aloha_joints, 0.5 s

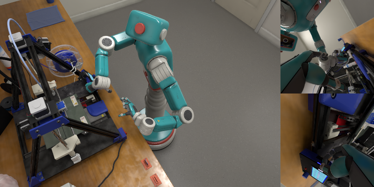R joints 107 -9 -106 71 -112 104 -143, 386 1 73, -9 -82 -56, 88 19 -43, 0, tips 13 27 71, 12 36 73, 4 29 46, -7 27 40, -13 24 38. L joints -19 46 41 120 -42 70 48, 281 210 118, 83 -50 -26, 42 86 -31, 63, tips 10 8 81, 16 -69 82, 4 -70 83, -7 -26 44, -14 -26 40. Torso joints 238. Camera 339 696 921, -17 -55 -82, -95 31 -1
[-0.333, 0.805, 0.720, 2.102, -0.741, 1.219, 0.833, 1.00, 0.010, 0.008, 0.081, 0.016, -0.069, 0.082, 0.004, -0.070, 0.083, -0.007, -0.026, 0.044, -0.014, -0.026, 0.040, 1.870, -0.157, -1.853, 1.244, -1.950, 1.823, -2.504, 0.00, 0.013, 0.027, 0.071, 0.012, 0.036, 0.073, 0.004, 0.029, 0.046, -0.007, 0.027, 0.040, -0.013, 0.024, 0.038, 0.238]

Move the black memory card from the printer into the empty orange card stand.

[-0.332, 0.810, 0.734, 2.107, -0.733, 1.219, 0.845, 0.36, 0.010, -0.017, 0.082, 0.016, -0.046, 0.083, 0.004, -0.047, 0.083, -0.007, -0.027, 0.044, -0.014, -0.026, 0.040, 1.854, -0.187, -1.810, 1.209, -1.980, 1.861, -2.522, 0.00, 0.013, 0.038, 0.065, 0.015, 0.026, 0.065, 0.004, 0.029, 0.046, -0.007, 0.027, 0.041, -0.012, 0.024, 0.038, 0.234]
